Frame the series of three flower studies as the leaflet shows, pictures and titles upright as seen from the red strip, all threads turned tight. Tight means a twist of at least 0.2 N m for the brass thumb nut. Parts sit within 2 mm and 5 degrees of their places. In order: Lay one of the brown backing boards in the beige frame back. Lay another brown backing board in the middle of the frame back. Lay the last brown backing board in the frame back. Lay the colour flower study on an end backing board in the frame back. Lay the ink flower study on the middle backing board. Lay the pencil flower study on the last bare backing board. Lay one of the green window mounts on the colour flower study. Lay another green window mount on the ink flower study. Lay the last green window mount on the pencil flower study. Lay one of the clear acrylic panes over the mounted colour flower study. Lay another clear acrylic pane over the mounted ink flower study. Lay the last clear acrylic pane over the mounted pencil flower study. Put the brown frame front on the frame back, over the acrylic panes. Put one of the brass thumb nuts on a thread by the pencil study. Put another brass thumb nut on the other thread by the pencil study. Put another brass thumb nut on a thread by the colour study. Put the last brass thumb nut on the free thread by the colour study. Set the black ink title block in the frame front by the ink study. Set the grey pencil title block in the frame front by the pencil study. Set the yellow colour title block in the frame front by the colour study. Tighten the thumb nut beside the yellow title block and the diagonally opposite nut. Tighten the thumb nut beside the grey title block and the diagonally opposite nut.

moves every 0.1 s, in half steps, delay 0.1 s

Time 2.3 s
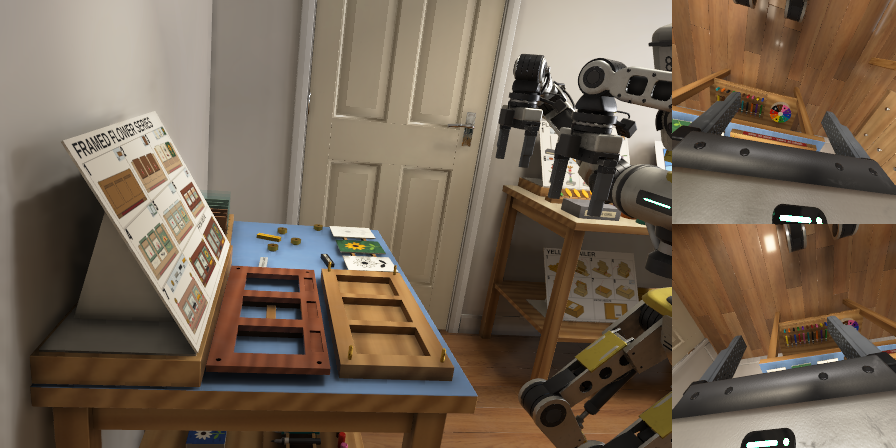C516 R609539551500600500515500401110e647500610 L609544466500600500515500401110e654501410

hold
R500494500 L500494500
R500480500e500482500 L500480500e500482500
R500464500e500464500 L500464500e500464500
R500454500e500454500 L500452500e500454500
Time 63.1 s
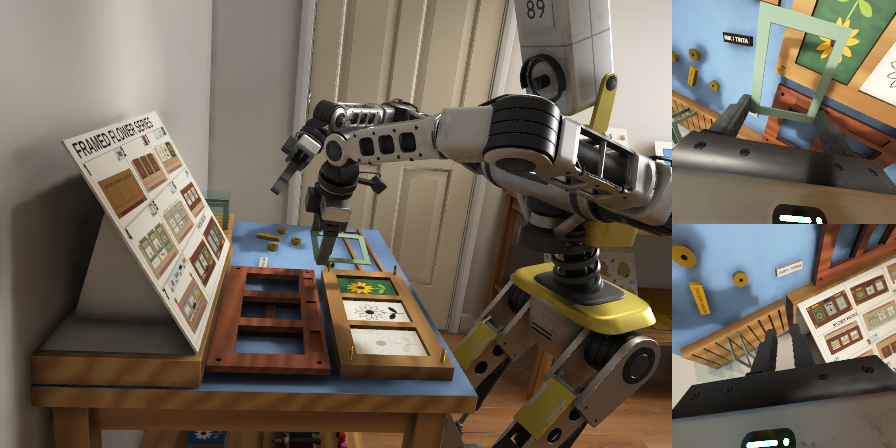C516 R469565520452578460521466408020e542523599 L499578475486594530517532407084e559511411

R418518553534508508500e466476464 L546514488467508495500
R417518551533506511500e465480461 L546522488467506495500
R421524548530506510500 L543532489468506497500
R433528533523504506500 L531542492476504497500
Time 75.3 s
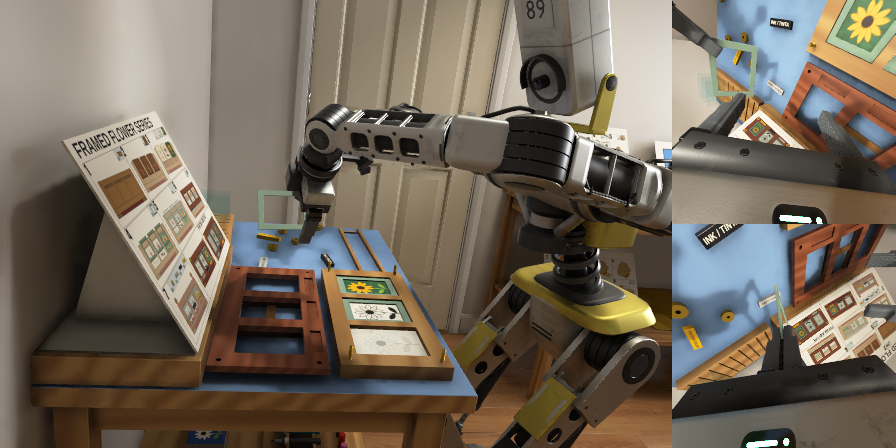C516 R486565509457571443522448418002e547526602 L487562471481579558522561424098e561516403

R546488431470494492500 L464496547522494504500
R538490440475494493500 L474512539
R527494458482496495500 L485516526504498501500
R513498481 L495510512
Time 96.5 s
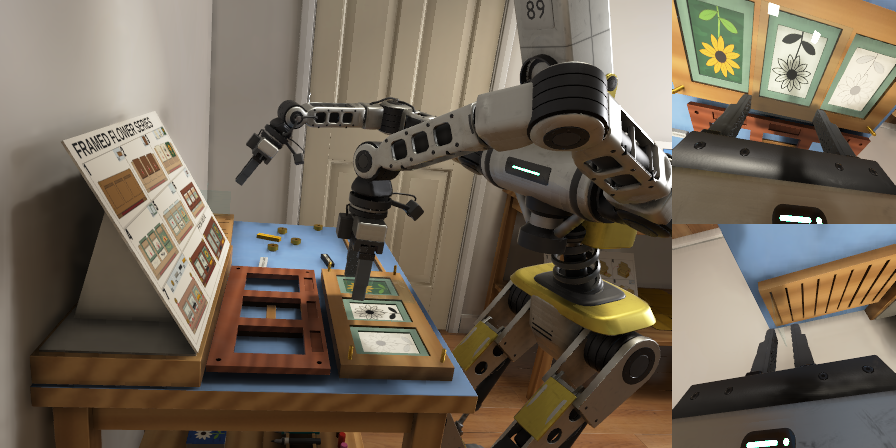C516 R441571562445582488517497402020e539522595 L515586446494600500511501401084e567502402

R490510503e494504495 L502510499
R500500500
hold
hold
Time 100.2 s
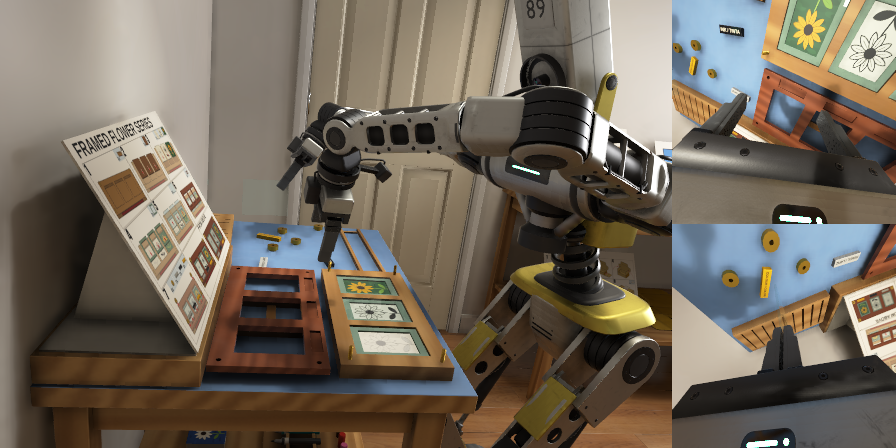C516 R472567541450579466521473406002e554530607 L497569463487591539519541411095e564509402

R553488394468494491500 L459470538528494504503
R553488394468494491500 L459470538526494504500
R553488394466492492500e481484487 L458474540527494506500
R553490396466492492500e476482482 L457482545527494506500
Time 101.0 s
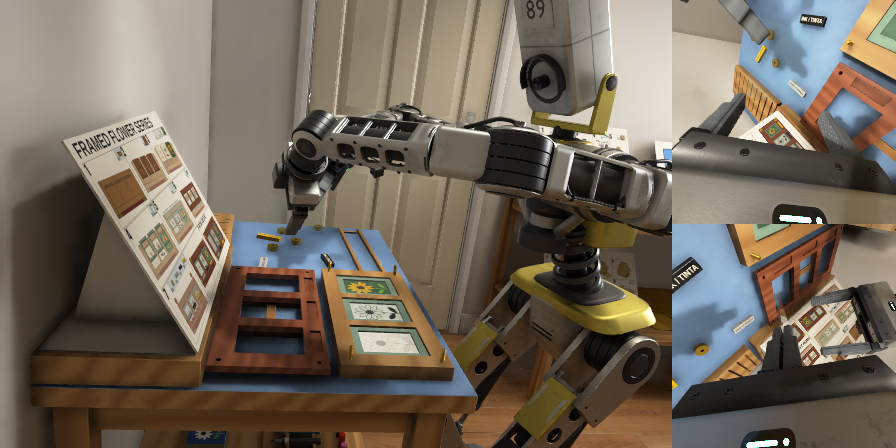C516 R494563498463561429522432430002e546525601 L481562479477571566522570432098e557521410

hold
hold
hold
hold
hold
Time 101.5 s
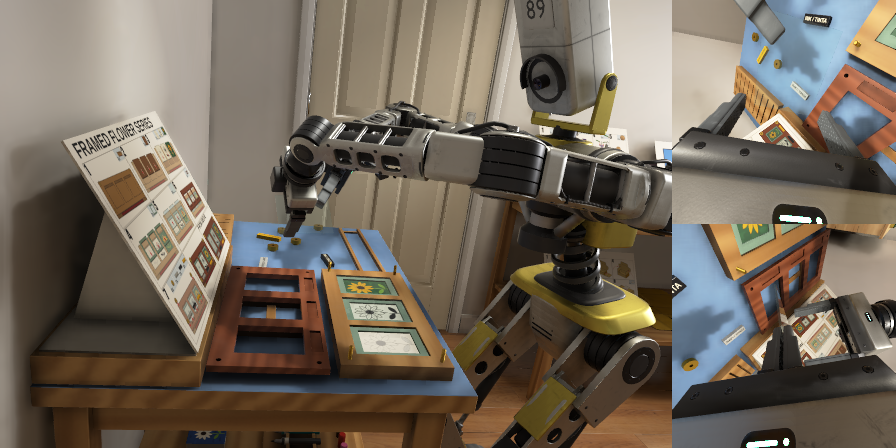C516 R496562494464558427522429433002e544524600 L480563481478571567523571433098e557522411

R498500501
hold
R498500501
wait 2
L496508508500500500497
L492516515500500500495
L491520519
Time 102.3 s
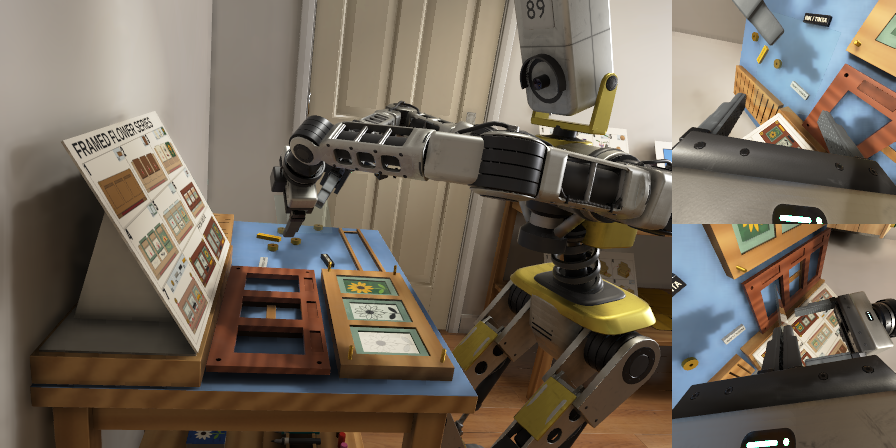C516 R496562494464558427522429433002e544524600 L480563481478571567523571433098e556522411

L493518517
hold
L499504504
hold
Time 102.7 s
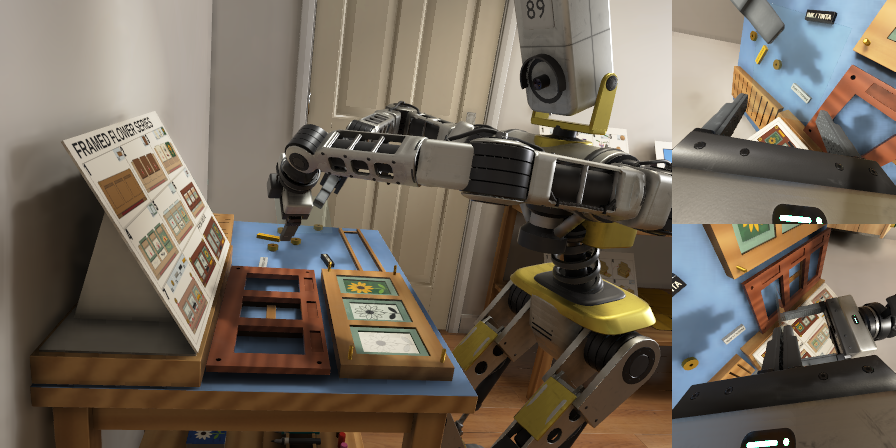C516 R496562494464558427522429433002e544524600 L479567485478571567523571433093e555525415

L500500500500500500487
hold
hold
hold
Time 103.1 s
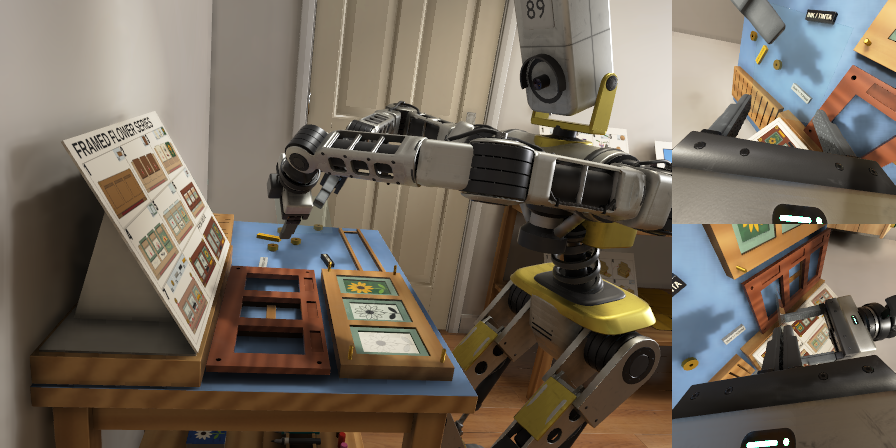C516 R496562494464558427522429433002e544524600 L478567485478571567523571433084e555525415

R501500502500500500518 L500500500500500500494
hold
hold
hold
R505492509 L503508491
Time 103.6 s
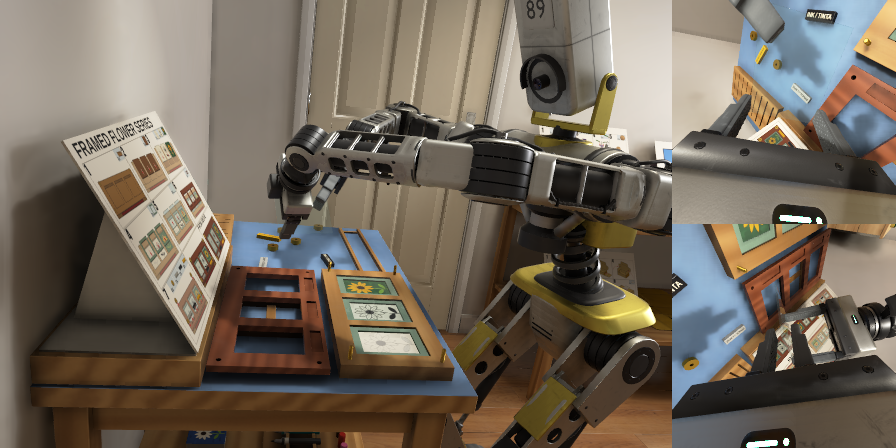C516 R496562495464558427522429433020e544524600 L478567485478571567523571433084e555525415

R511480530502498499500 L507522477
R510478547510496499505 L519530459496502499500
R503490556522490495500 L532532442487504498500
R494502554529486493500 L543528428478504496500e524470451
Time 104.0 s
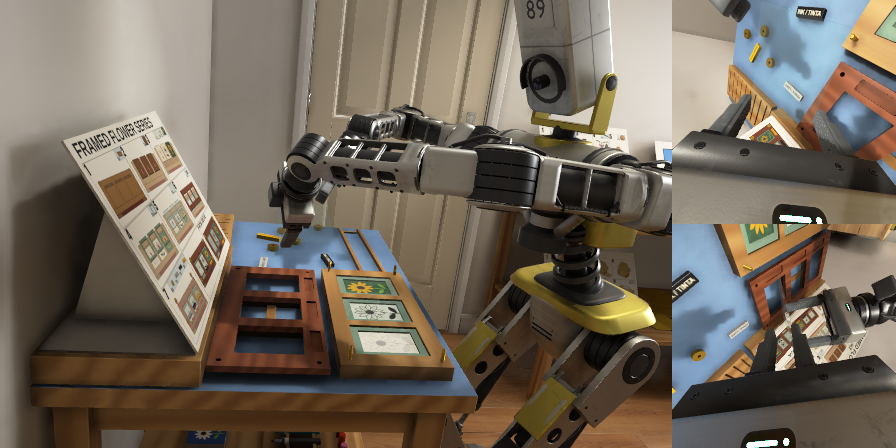C516 R497559502466562429523433430025e550527604 L481572478478572565522569431084e557525407

R488512548533484492500 L549522420474506496500
R483516541534484494506 L552514419469508495500
R482518537534484494500 L556512416467508494500
R483518539533484492503 L556512416467508494500
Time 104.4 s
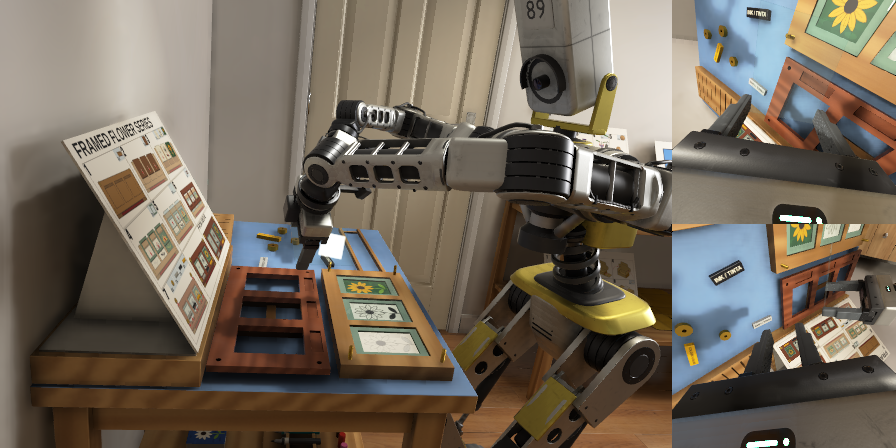C516 R495561511476577441528447420031e548525603 L490576464482583553521555419084e562519400

R483516539533484492500 L554512416467508495500e533456471
R481516539533486492503e476470478 L554512416467508495500
R481516539532486494500 L554510416469506493500
R481516541532486494503 L554510416469506493500
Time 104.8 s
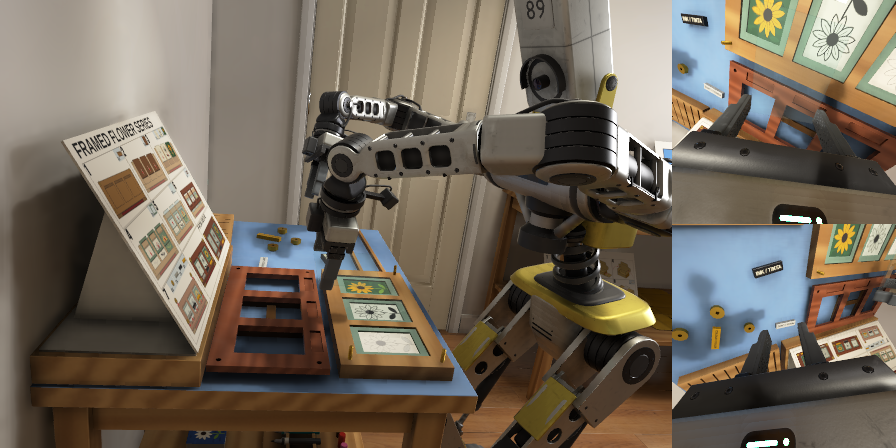C516 R491565519487590459536466413037e543520598 L502578446487594532517534407084e570510393

R481516541534484494500 L554510416467508494500
R481514541534484494504 L550514419469508495500
R481514539533486492500 L546526427472506496500
R482514537529486493500 L535538445478504496500
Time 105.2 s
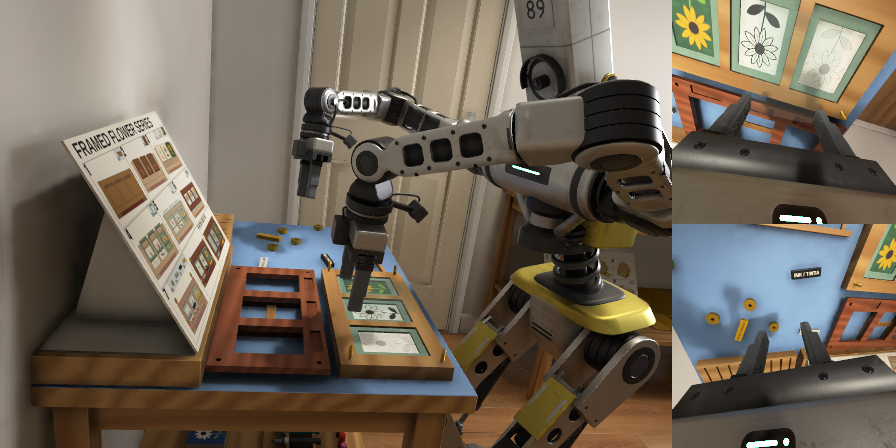C516 R487568528495598481545485412044e538515593 L513581428492599510513511401084e577505387

R485512532525488494500 L518544471
R489508524518492497500 L507538489496502499500e495526491
R495504510510496499500 L501520497
R499502503503500501503 L500504500500500500500
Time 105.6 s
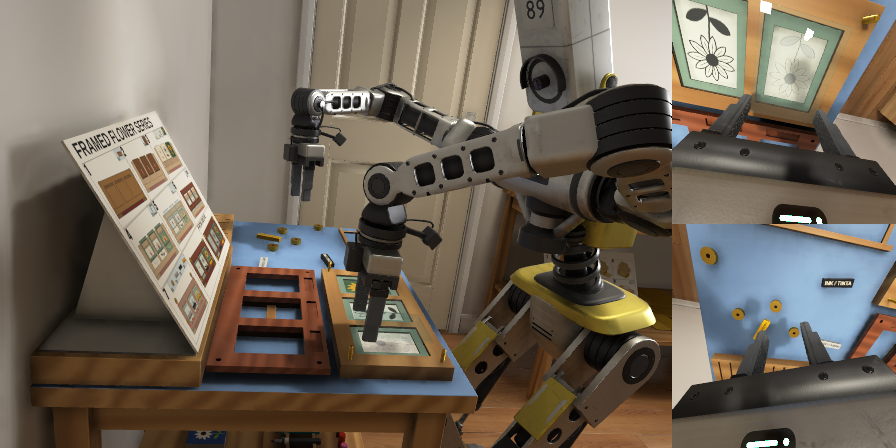C516 R484570535500600499552499415044e533513588 L518589420494600499511500401084e578507385

R500500500500500500500
hold
hold
hold
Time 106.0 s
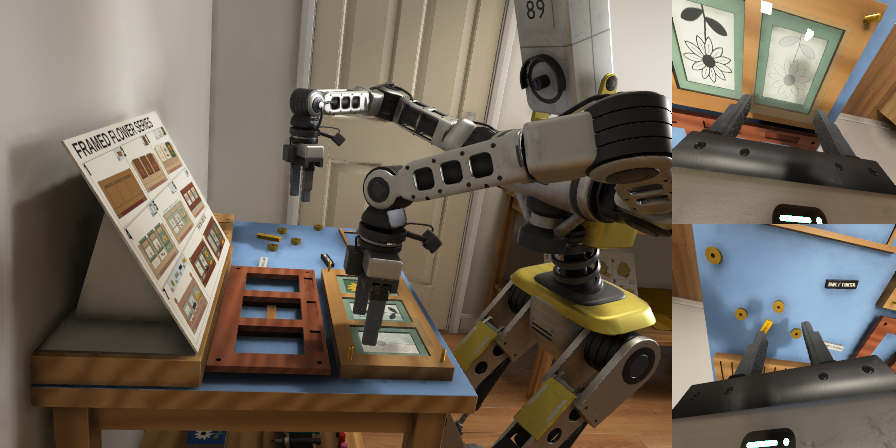C516 R484570535500600500552500415047e533513587 L518590420494600499511500401084e578508385

hold
hold
R502500499
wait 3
L497508499493500498500
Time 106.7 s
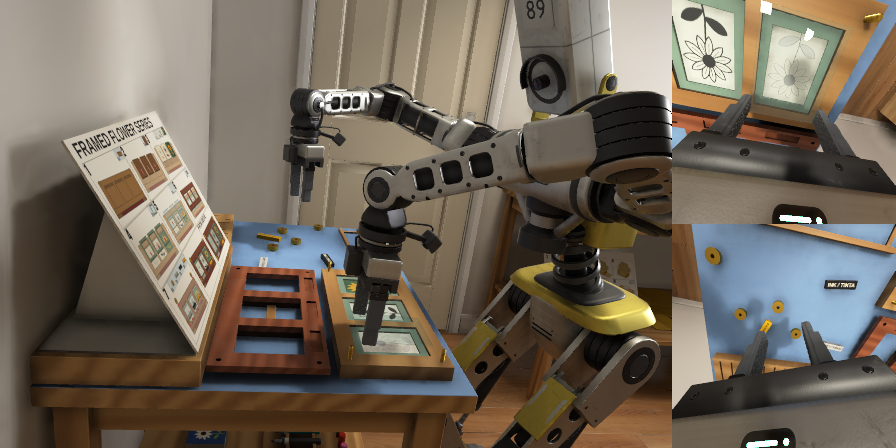C516 R484570535500600500552500415047e533513587 L518590420494600499511500401084e578508385

L495516497489500497500
L496518499491500497500
L497516499
L500510500
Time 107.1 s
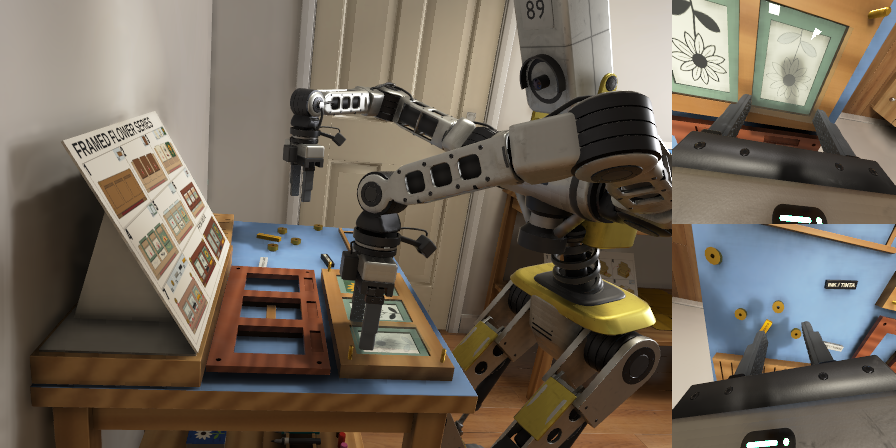C516 R484570535500600500552500415047e533513587 L517593420496600494511494401084e575508387

L501504502503500501500
L501502504507500502500
L501504502511500501500
L503502501
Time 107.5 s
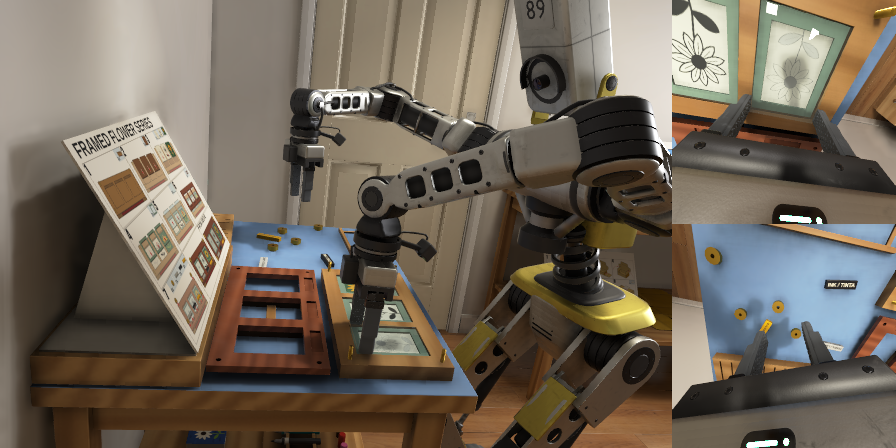C516 R484570535500600500552500415047e533513587 L518594420495600497511497401084e575509387

hold
L503500501
L502500499
L502500499502500499500
hold
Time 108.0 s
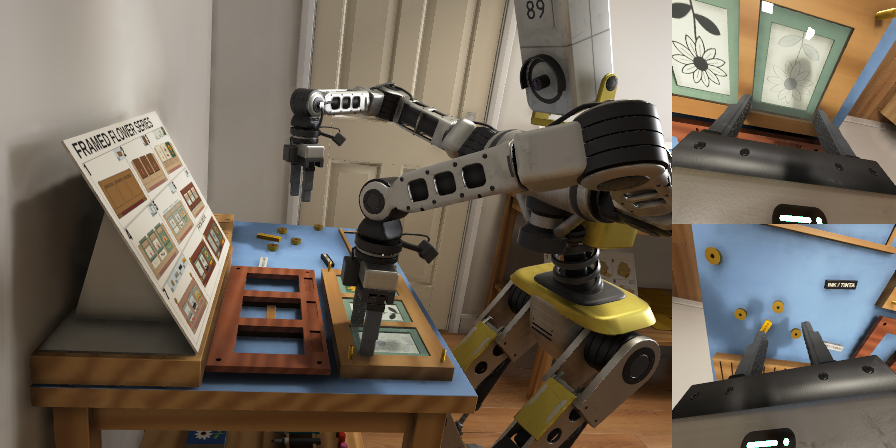C516 R484570535500600500552500415047e533513587 L518594420495600499511499401084e576510385

L500500500500500500500
L500500500500500500510
L500500500500500500508
hold
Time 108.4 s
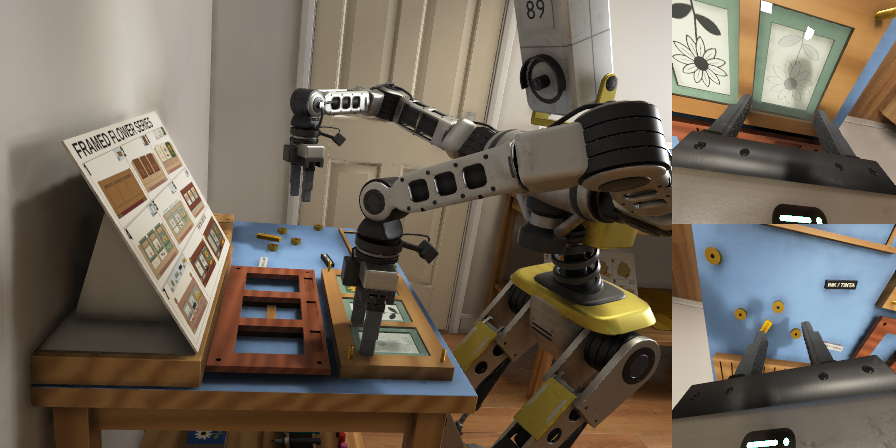C516 R484570535500600500552500415047e533513587 L518594420495600500511500401094e576510385

L500500500
L500498500500500500489
L502490499499500498500
L502480499501500496489
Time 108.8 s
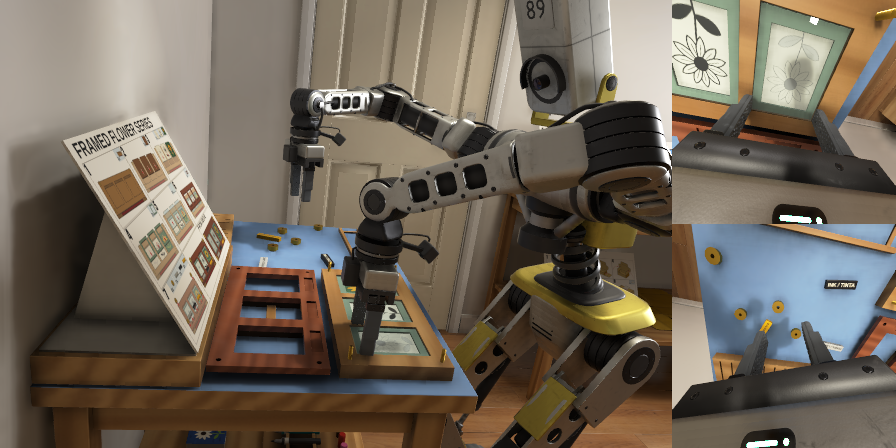C516 R484570535500600500552500415047e533513587 L518594420495600500511500401081e576510385

L500474500502500493500
L503476501502500493500
L501484502501500496500
L500494500499500498500
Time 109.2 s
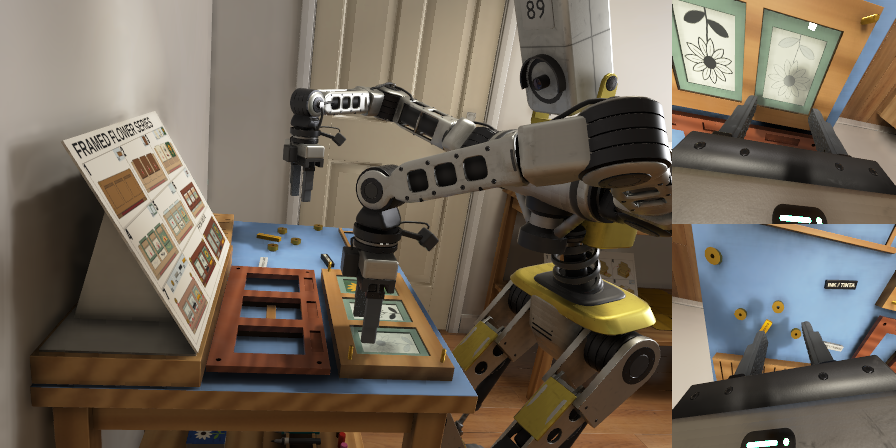C516 R484570535500600500552500415047e533513587 L518589420499600500511501401070e577509385

hold
hold
hold
L492478500500500500497
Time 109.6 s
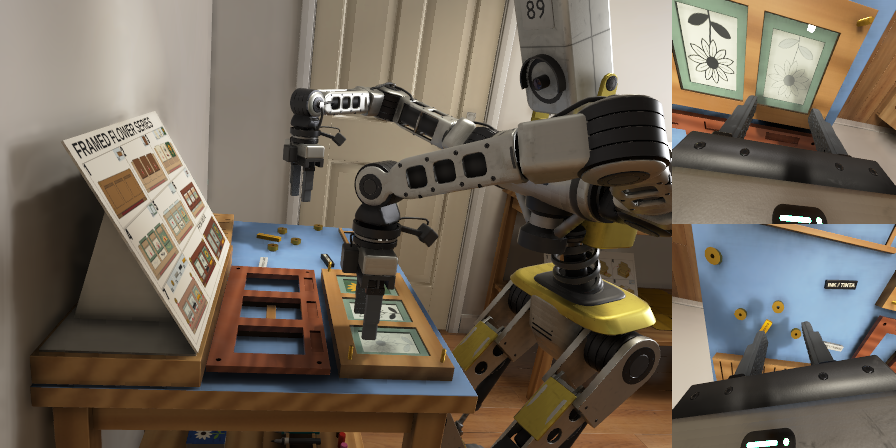C516 R484570535500600500552500415047e533513587 L518588420500600500511500401070e577509385

L478458503500500500491
L444462509
L414480514500500500492e446512556
L398496517e435526573
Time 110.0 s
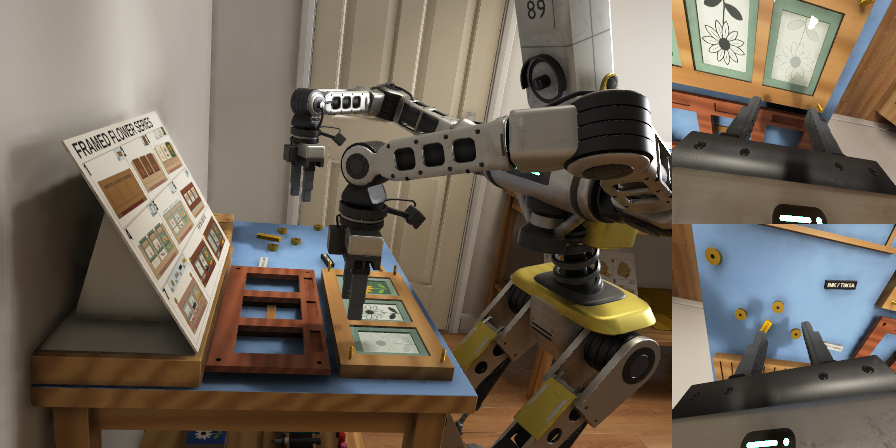C516 R484570535500600500552500415047e533513587 L510582421500600500511500401053e574508388

L398502517498500501494
L410508513
L424512511
L438520509
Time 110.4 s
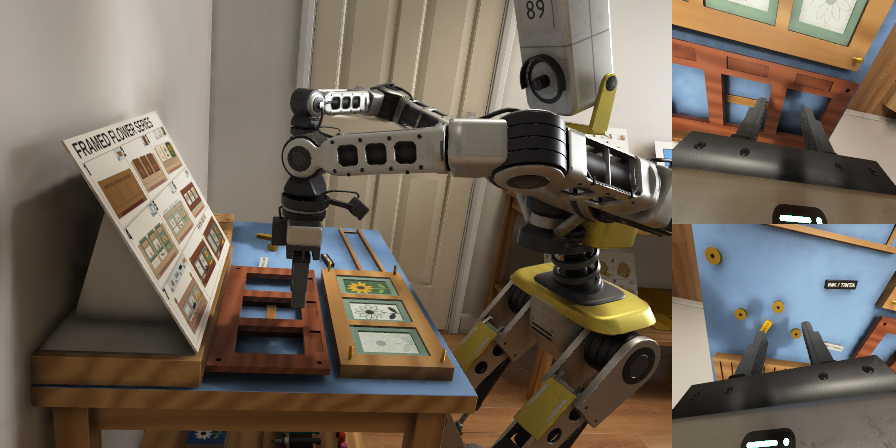C516 R484570535500600500552500415047e533513587 L490582425501600500511500401047e560515405

L460536506
L480544502
L491530499501498502497
L496510499501500502497
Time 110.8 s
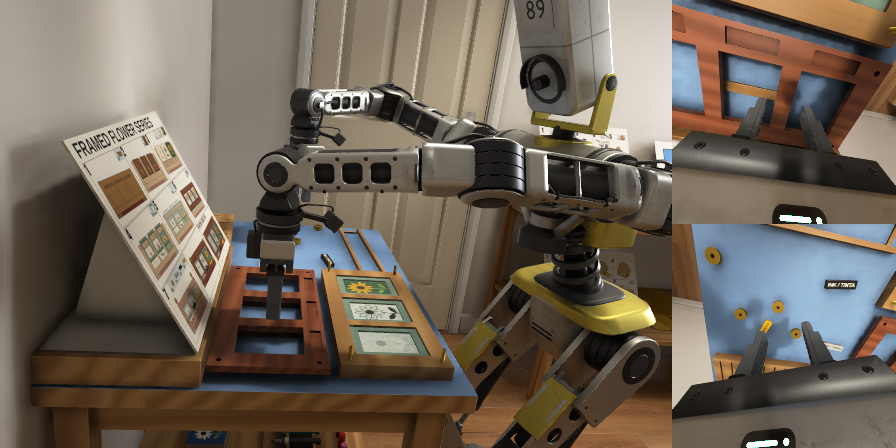C516 R484570535500600500552500415047e533513587 L483589426500600500511500401047e554526417

hold
hold
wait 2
L500512500
L500524500500498500492
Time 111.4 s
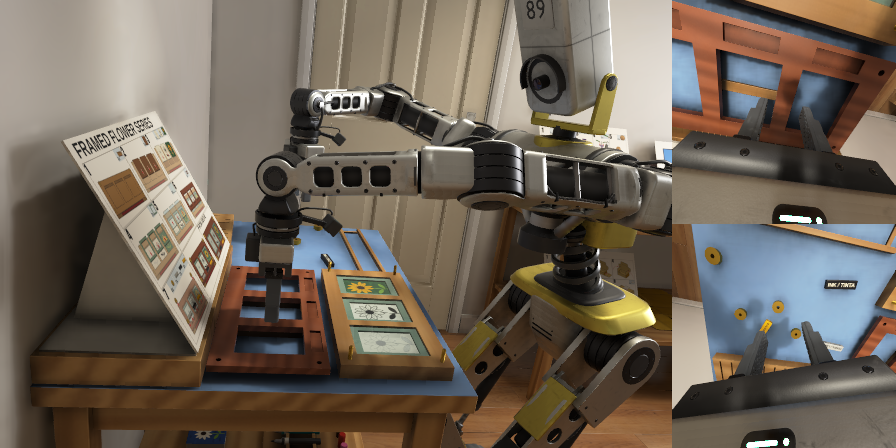C516 R484570535500600500552500415047e533513587 L483590426500600500511500401044e554527418

L500532500
L500528500
L500516500
L500506500500502500464
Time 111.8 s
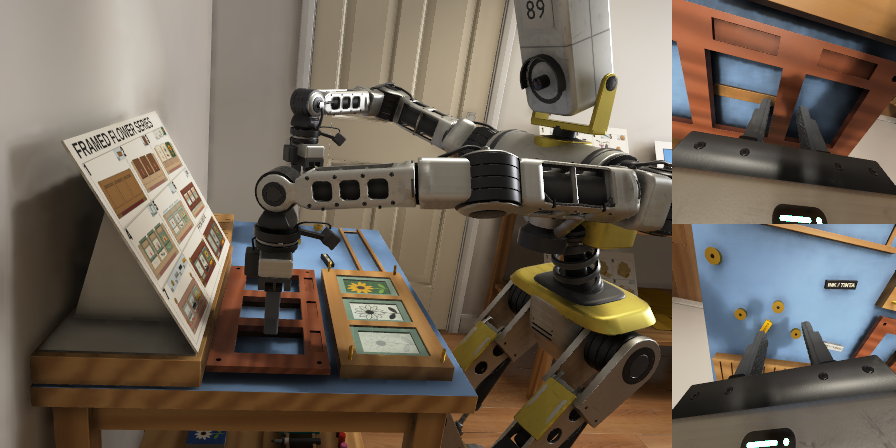C516 R484570535500600500552500415047e533513587 L483596426500600500512500401036e554530418

hold
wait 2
L501498502
L507480502
L513460502
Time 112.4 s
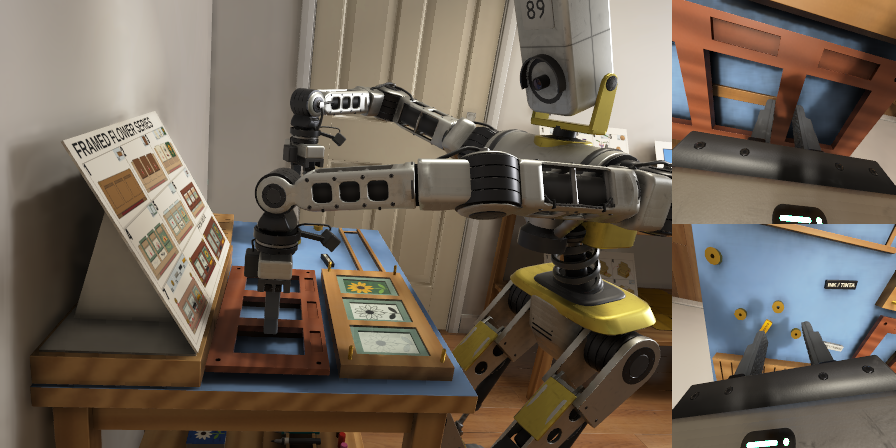C516 R484570535500600500552500415047e533513587 L483596426500600500511500401025e554530418

L523444501
L535446506
L555462510
L571484514e538446440
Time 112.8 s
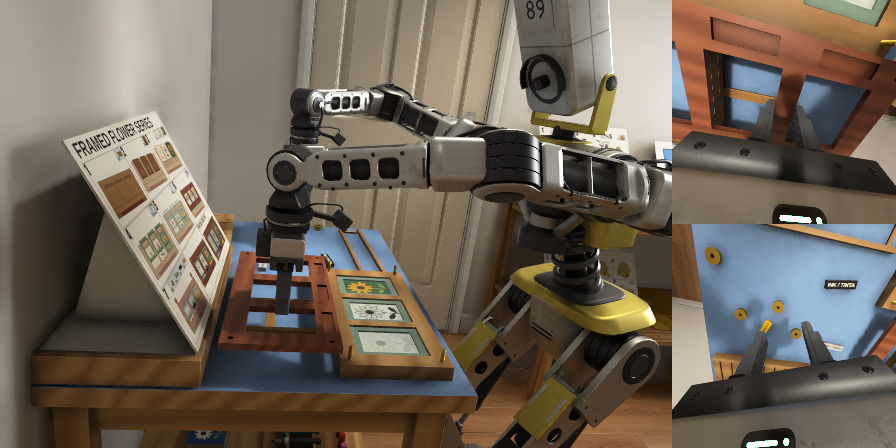C516 R484570535500600500552500415047e533513587 L489585427499600500511500401025e559518407

L582496514e540450446
L585500518
L583500518
L583500516
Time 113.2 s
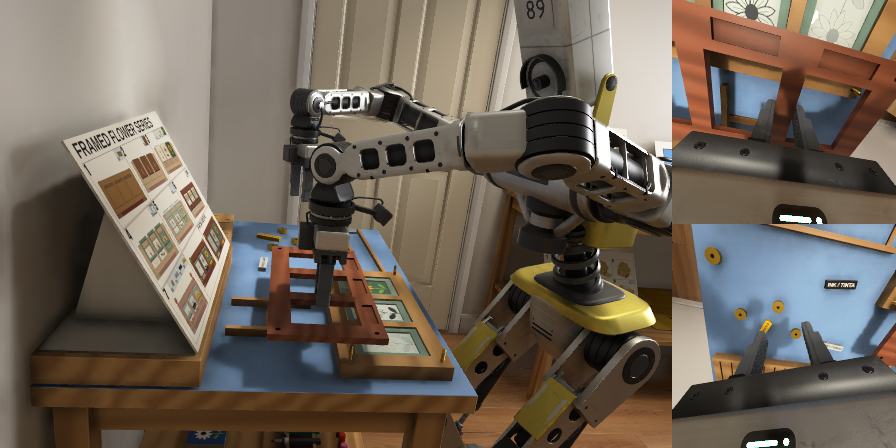C516 R484570535500600500552500415047e533513587 L504585430499600500511500401025e566510398

L583498516
L580500515
L563510514e524484482
L545518509e512492492
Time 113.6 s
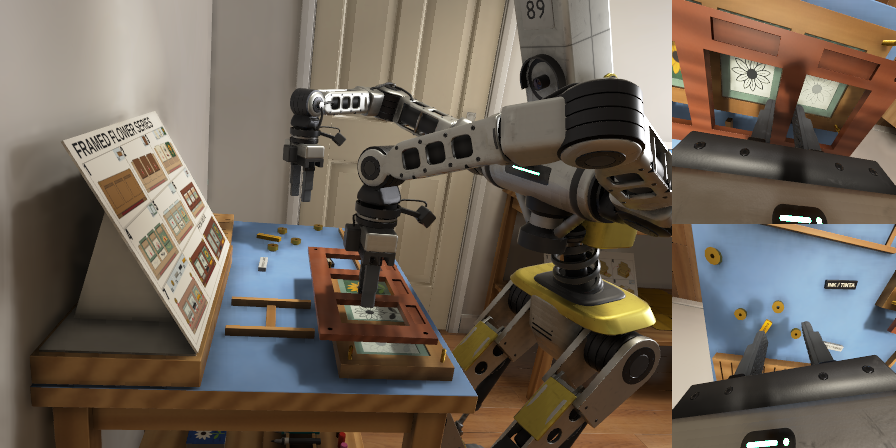C516 R484570535500600500552500415047e533513587 L521585433499600500511500401025e574504390

L523514506
hold
hold
L500498500
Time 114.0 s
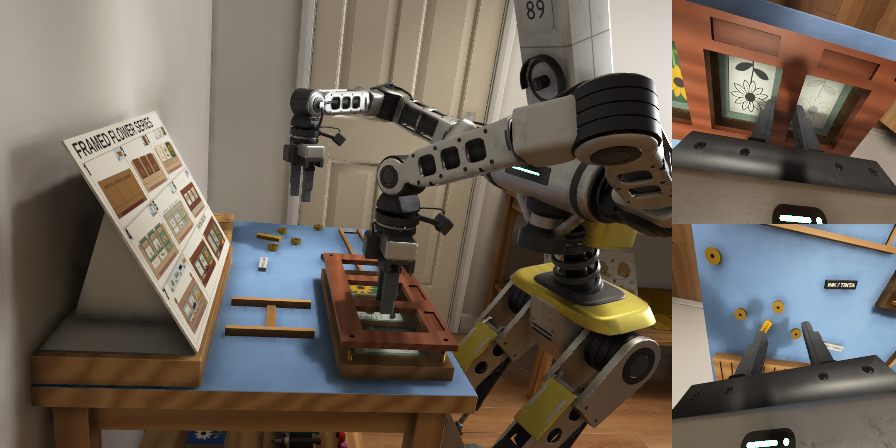C516 R484570535500600500552500415047e533513587 L527587434500600500511500401025e576503389

hold
L500500500
L500502500
hold
L500502500
L500504500
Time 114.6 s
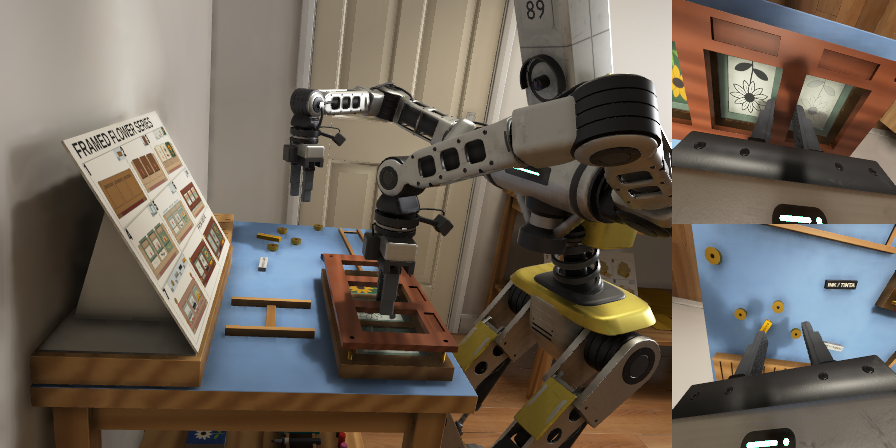C516 R484570535500600500552500415047e533513587 L527588434500600500511500401025e576504389

L500506500
L500506500
L501506502
L501504502
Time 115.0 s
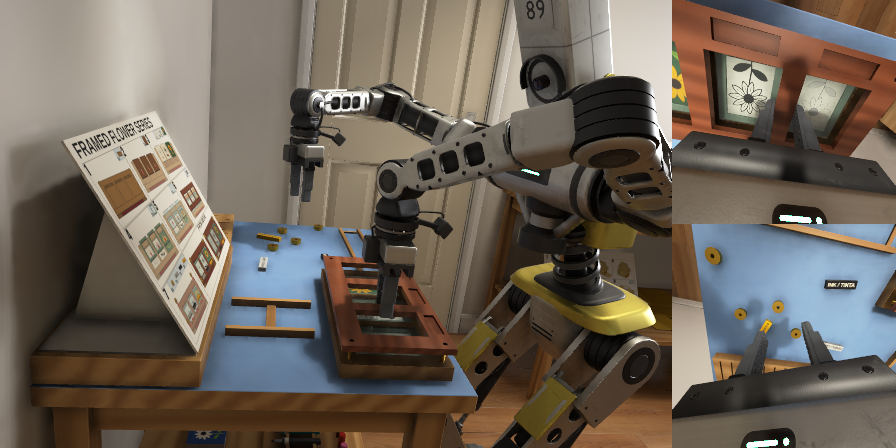C516 R484570535500600500552500415047e533513587 L527589434500600500511500401025e575504389

hold
hold
L500506500
L500514500
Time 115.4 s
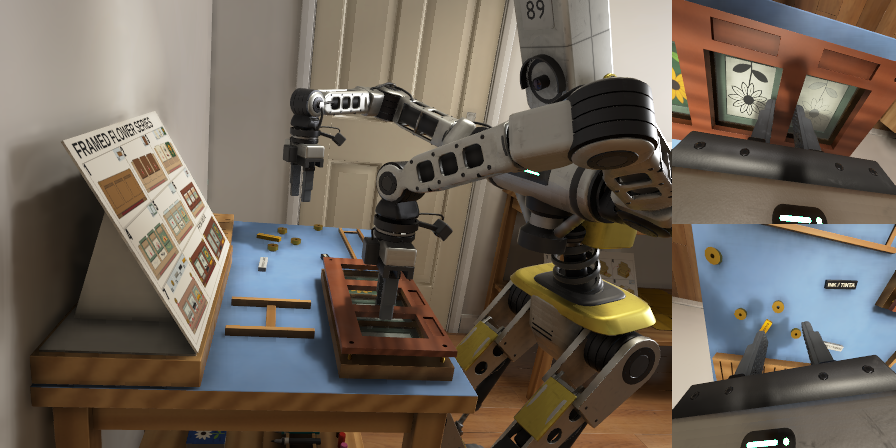C516 R484570535500600500552500415047e533513587 L527590434500600500511500401025e575505389

L500518500
L500516500
L500510500
hold
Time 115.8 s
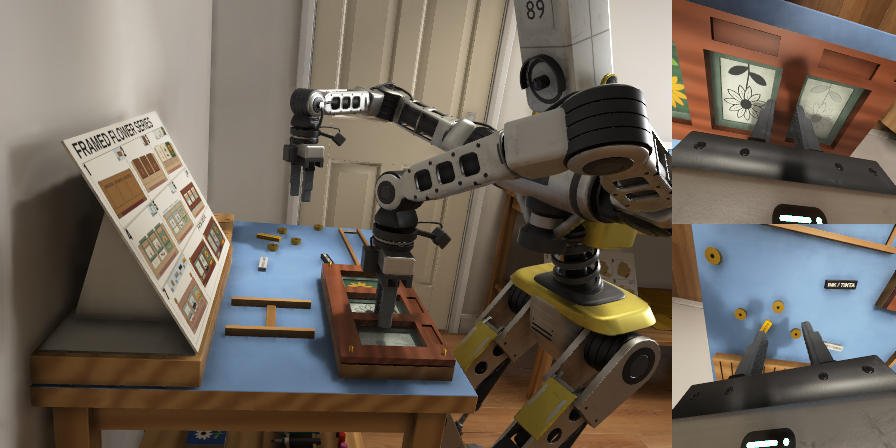C516 R484570535500600500552500415047e533513587 L527594434500600500511500401025e574506389

hold
hold
R497526505492510515500 L500500500500498500511
R495554512486518529500 L500496500
R496576514483518533500 L500478500
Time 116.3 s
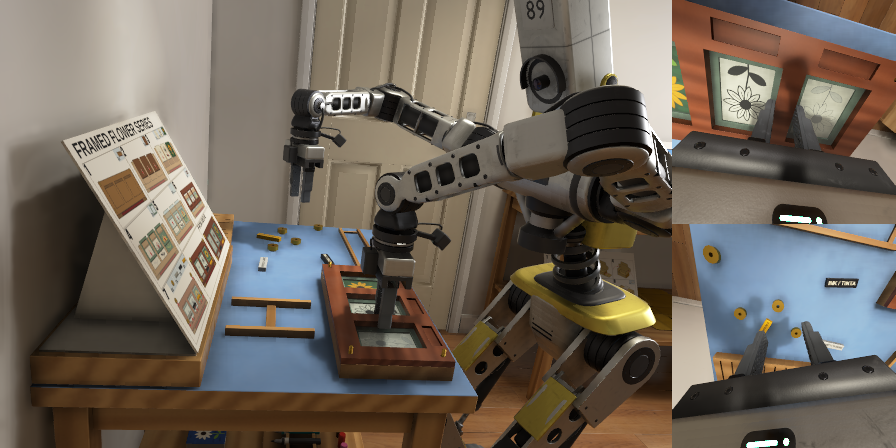C516 R484572535496600498550500413047e535514589 L527594434500600500511500401033e574507389

R495580510485516528500 L503456495
R498574507492510515500 L511442474
R501562504497504505500 L519442452e549472468
R500536500499500503500e499514503 L528458428e562482458
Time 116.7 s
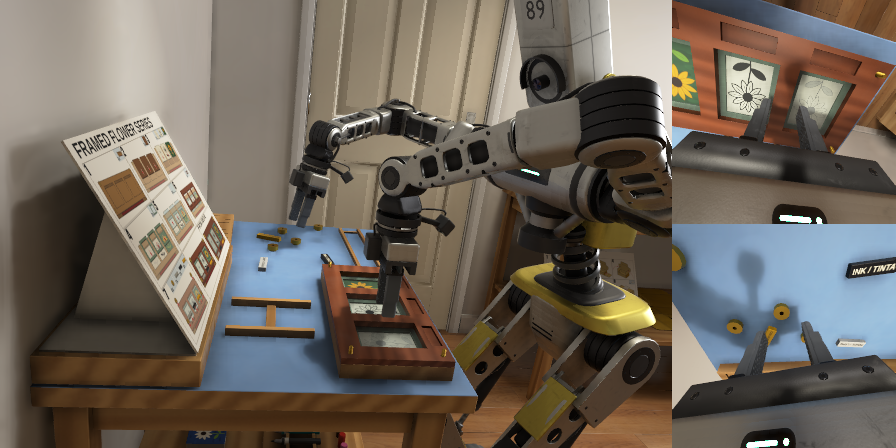C516 R483588538477597490540500408047e541523598 L528586432500600500512500401036e578503387

L534476414e568496450
L537484409e571510447
L537486409e573526446
L539488408e575530452
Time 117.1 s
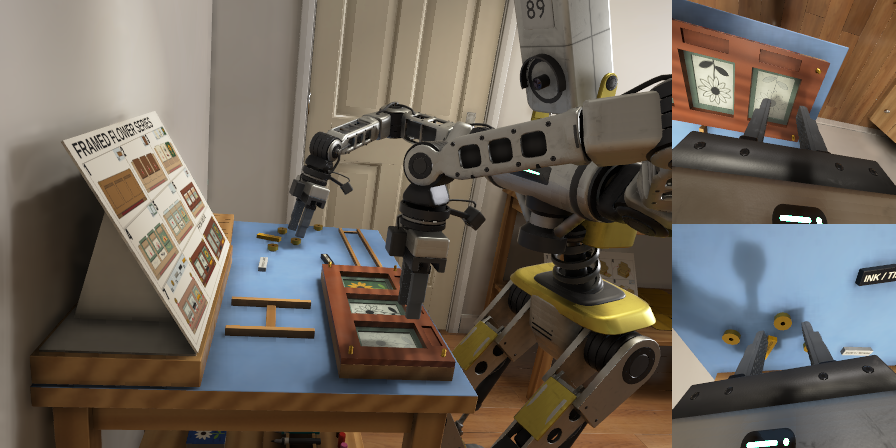C516 R483593537476596489540500408047e541525598 L535579415499600500512500401036e592502377

L536486407e574536456
L536486407e570538464
L536488407
L537486409
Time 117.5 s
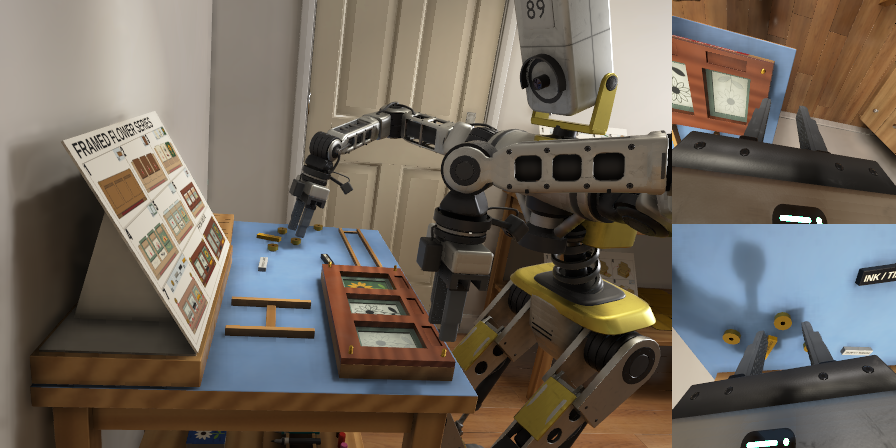C516 R483593537476597489540500408047e541525598 L544576393499600500512501401036e612511366

L535486412
L531488423
L525490438e533526492
L514494464
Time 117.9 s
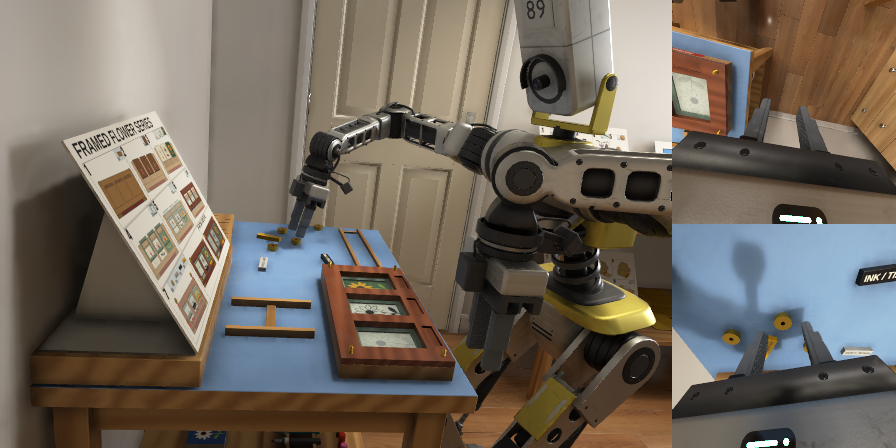C516 R483593538476597490540500408047e541525598 L551573375499600500512500401036e623517363

hold
hold
hold
L500500500
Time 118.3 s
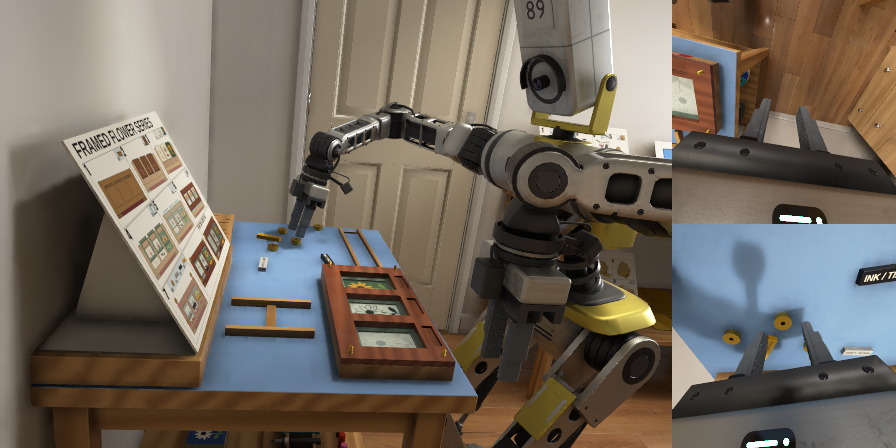C516 R483593538476597490540500408047e541525598 L552572373500600500512500401036e624517363

R500502500500500500496
R500512500
R497524499500500500495
R498530501
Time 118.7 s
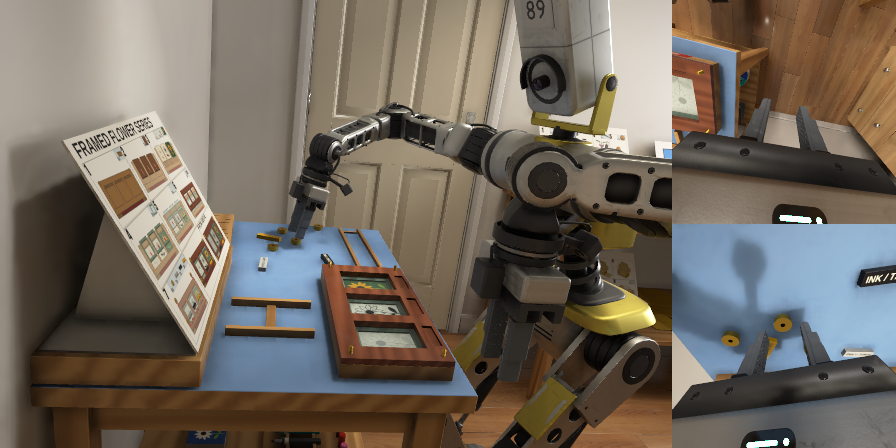C516 R483595537476597490540500408038e541525598 L552572372500600500512500401036e624517363

R500528500
R502516499
R499504498500500500476
R500500500
